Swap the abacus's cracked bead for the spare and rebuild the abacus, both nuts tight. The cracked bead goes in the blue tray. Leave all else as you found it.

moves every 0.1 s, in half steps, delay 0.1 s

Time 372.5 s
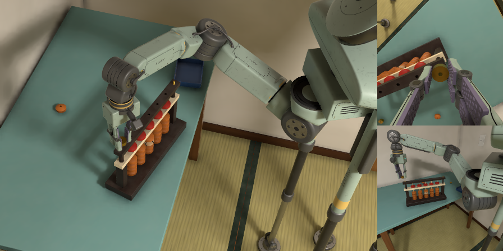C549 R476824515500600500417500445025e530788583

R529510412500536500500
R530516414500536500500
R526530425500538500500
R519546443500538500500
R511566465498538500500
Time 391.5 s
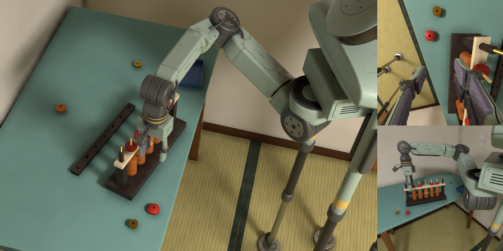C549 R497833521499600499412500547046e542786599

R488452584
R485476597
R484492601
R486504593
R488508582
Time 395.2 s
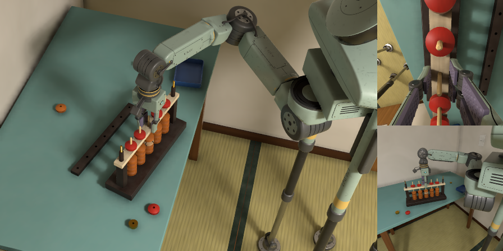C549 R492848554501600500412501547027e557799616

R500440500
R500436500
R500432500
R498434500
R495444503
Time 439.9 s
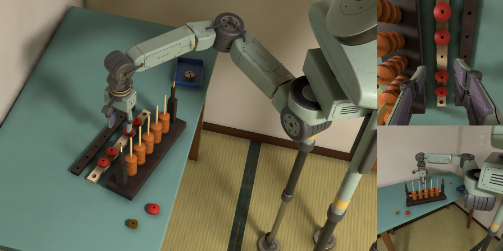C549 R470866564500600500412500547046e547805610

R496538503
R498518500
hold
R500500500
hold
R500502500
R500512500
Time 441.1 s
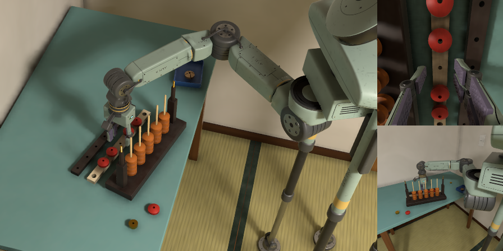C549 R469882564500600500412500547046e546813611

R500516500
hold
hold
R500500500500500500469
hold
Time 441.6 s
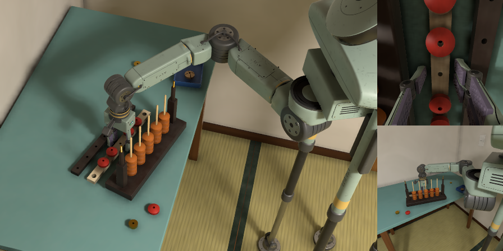C549 R469885564500600500412500547044e546814611

hold
hold
hold
hold
hold
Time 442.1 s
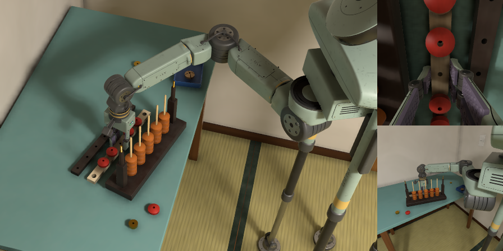C549 R469885564500600500412500547028e546814611

hold
R500498500
R500492500
R500484500
R500470500
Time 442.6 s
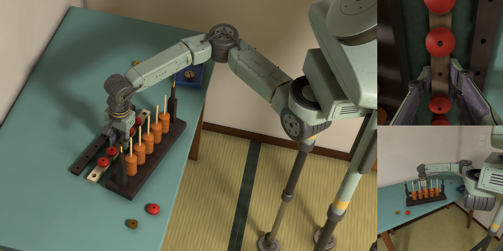C549 R469884564500600500412500547027e546814611

R500456500
R502444502
R502438500
R504434497
R505434497
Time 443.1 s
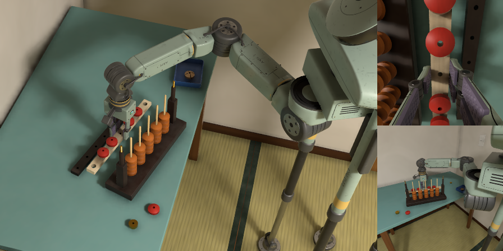C549 R470869564500600500412500547027e548806610

R508436498
R507436496
R507436496
R507436496
R507436496
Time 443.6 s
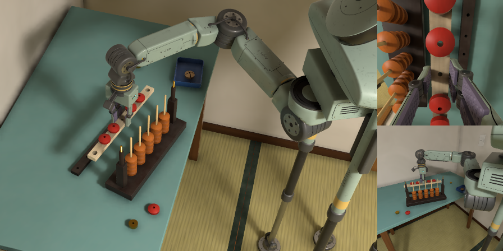C549 R472852563500600500412500547027e549797610

R505436497
R507436496
R507438496
R509436496
R515438493
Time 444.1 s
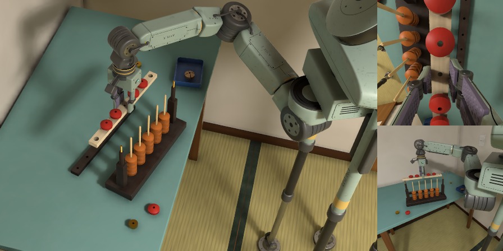C549 R474834562500600500412500547027e551789608

R524448489
R534456485
R543468481
R550476476
R549488478
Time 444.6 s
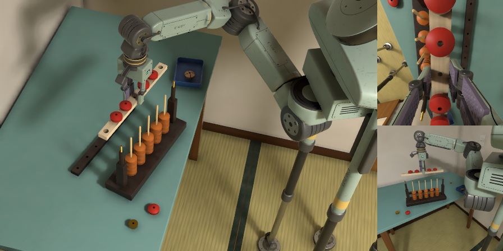C549 R484824558499600500412499547027e556783609

R545498479
R532510485
R522518489
R511520496
R504516497
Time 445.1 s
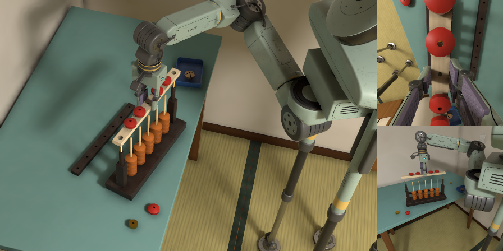C549 R492826554500600500412500547027e560783611

R500508500
R500502500
R500500500
hold
R500500500
R500506500
R500512500
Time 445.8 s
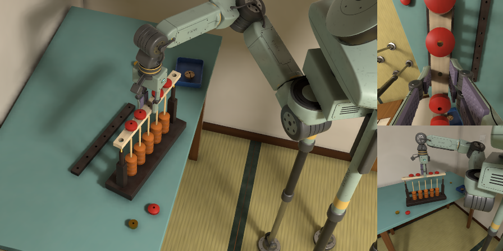C549 R492828554500600500412500547027e559784611

R500522500
R500528500
R500526500
R500522500
R500518500
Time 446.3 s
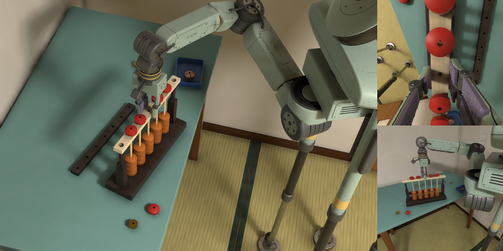C549 R492834554500600500412500547027e559787613

R500516500
R500516500
R500518500
R500518500
R500518500
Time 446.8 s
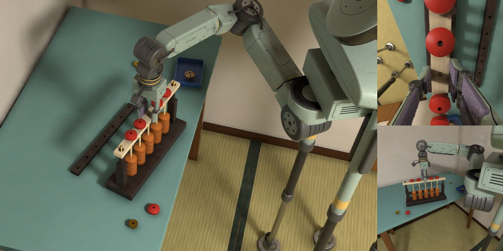C549 R492839554500600500412500547027e559789613

R500522500
R500528500
R500536500
R500540500
R500532500
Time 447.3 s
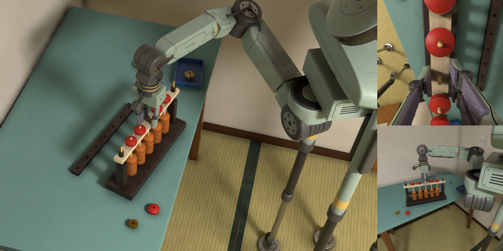C549 R492847554500600500412500547027e558793615

R500520500
hold
hold
hold
R500500500500500500523
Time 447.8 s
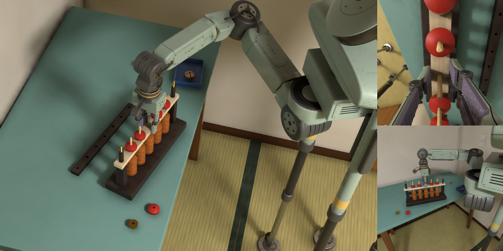C549 R492851554500600500412500547027e558794615

hold
hold
hold
hold
hold
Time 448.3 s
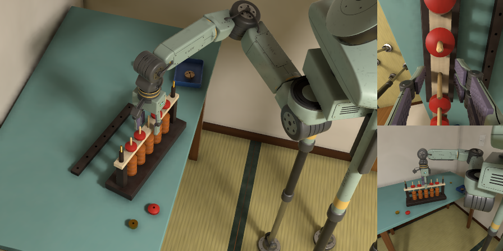C549 R492851554500600500412500547050e558794615

R500494500
R500482500
R500460500
R500434500
R500420500
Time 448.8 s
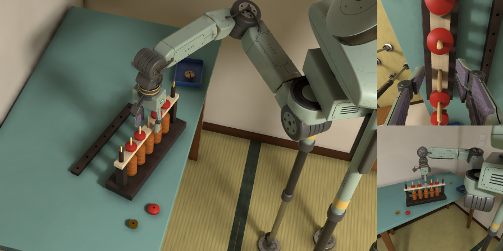C549 R492845554500600500412500547050e559790614

R502418498
R504432481
R507452454
R508472429
R512488410
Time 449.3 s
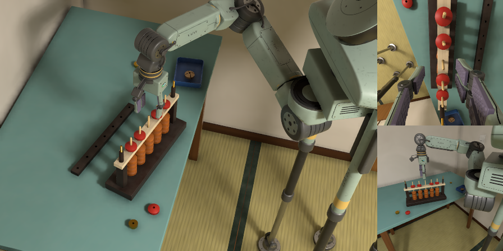C549 R493827547500600500412500547050e556782608

R515504401
R515520401e445514460
R513540412e440538467
R509564425498500500500e450540473
R509580441e463534479
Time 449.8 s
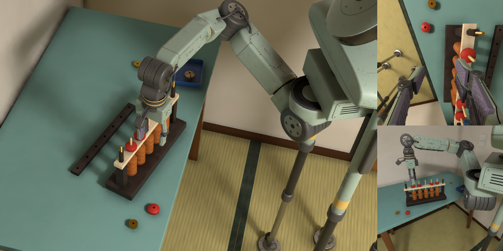C549 R496832522500600500412500547050e542785597

R509590451
R505596456
R506596458
R506592460
R505584464
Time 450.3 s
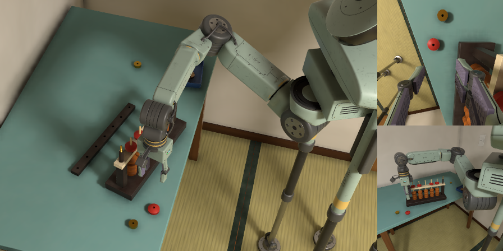C549 R498857509500600500412500547050e533795591

R504568471
R504546479
R502522489
R501508496
R500502500
